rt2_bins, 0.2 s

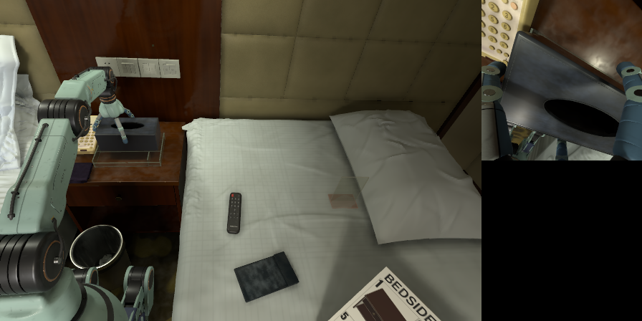R 691 30 628, -1 -1 -100, 2 -100 1, 142, tips 0 -93 140, 81 47 140, -81 47 140. Base. Camera -297 -386 1444, 70 -9 -71, -6 -100 7

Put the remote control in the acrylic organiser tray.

0 128 128 143 128 128 128 0 128 128 128 128 128 128 128 128 128 128 128 128
